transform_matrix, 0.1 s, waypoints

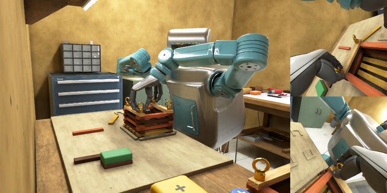R 371 9 142, 0 0 -100, -95 -30 0, 13, tips 15 32 125, 21 59 126, 4 61 126. L 502 147 141, 0 0 -100, -89 45 0, 12, tips 16 -35 123, 21 -62 125, 4 -63 125. Base. Camera 877 891 338, -46 -87 -18, -89 46 1
right matrix: 0.300 -0.954 0.000 0.371 -0.954 -0.300 -0.003 0.009 0.003 0.001 -1.000 0.142; gripper: 0.013; thumb: 0.015 0.032 0.125; index: 0.021 0.059 0.126; middle: 0.004 0.061 0.126
left matrix: -0.455 -0.890 -0.005 0.502 -0.890 0.455 0.000 0.147 0.002 0.004 -1.000 0.141; gripper: 0.012; thumb: 0.016 -0.035 0.123; index: 0.021 -0.062 0.125; middle: 0.004 -0.063 0.125
base: 0.000 0.000 0.000

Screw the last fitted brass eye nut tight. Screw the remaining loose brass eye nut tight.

right matrix: 0.268 -0.963 0.001 0.371 -0.963 -0.268 -0.003 0.009 0.003 0.000 -1.000 0.142; gripper: 0.000; thumb: 0.016 0.044 0.121; index: 0.021 0.055 0.123; middle: 0.004 0.056 0.124
left matrix: -0.483 -0.876 -0.001 0.502 -0.876 0.483 -0.001 0.147 0.001 0.000 -1.000 0.141; gripper: 0.000; thumb: 0.015 -0.038 0.122; index: 0.021 -0.059 0.124; middle: 0.004 -0.062 0.124
base: 0.000 0.000 0.001
